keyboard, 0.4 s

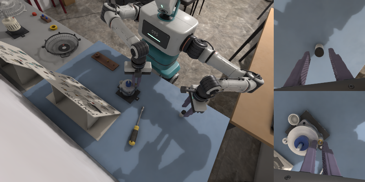R 45 657 447, 1 100 1, 100 -1 4, 14. L 325 690 305, 0 100 0, 2 0 100, 47. Base. Camera 1715, 7 85 52, 100 -8 0

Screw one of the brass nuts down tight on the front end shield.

R> d3 w22 x1
